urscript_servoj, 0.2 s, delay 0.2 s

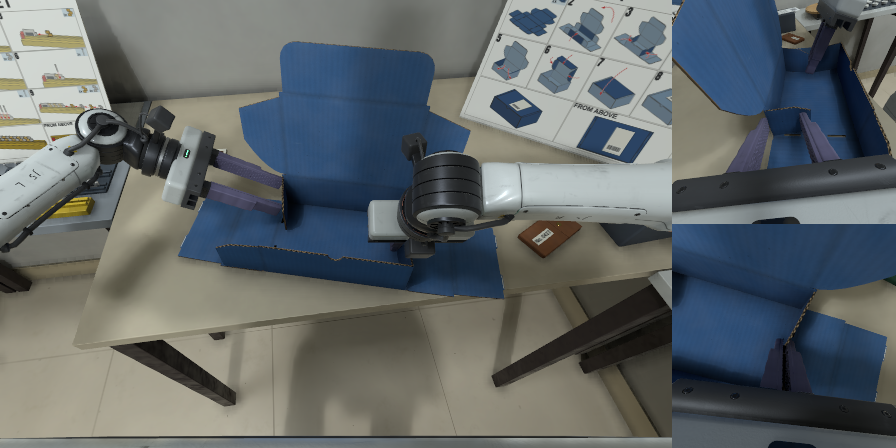R joints 75 35 -94 117 -128 84 87, 450 -109 819, 36 -1 -93, -1 -100 1, 5. L joints 49 42 -53 75 -64 66 -77, 529 109 858, 4 -85 -52, -100 -4 -1, 51. Torso joints 339. Base. Head 0 54. Camera 142 0 1298, 59 0 -81, 0 -100 0
servoj([1.3030, 0.6053, -1.6345, 2.0500, -2.2405, 1.4617, 1.5100]) # right
rq_move(244) # right
servoj([0.8471, 0.7295, -0.9291, 1.3152, -1.1120, 1.1590, -1.3511]) # left
rq_move(154) # left
set_torso([0.339])
set_base([0.000, 0.000, 0.0000])
set_head([-0.0012, 0.9413])

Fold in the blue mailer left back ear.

servoj([1.2996, 0.5919, -1.6385, 2.0399, -2.2475, 1.4524, 1.5061]) # right
rq_move(255) # right
servoj([0.8365, 0.7480, -0.9259, 1.3296, -1.0992, 1.1780, -1.3610]) # left
rq_move(138) # left
set_base([0.000, 0.000, 0.0005])
